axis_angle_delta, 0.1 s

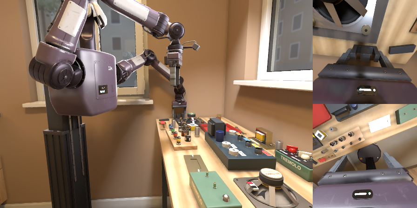R 440 59 316, 0 0 -100, 0 -100 0, 110. L 378 650 34, -4 9 -99, -94 -35 0, 80. Base. Camera 554 -689 338, -26 95 -15, 97 26 -2

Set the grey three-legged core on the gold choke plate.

right position: 0.0 0.0 0.0; rotation: 0.72 -0.70 -0.04 0.1
left position: -0.1 0.0 0.0; rotation: -0.43 0.89 0.15 0.1; gripper: 3.6
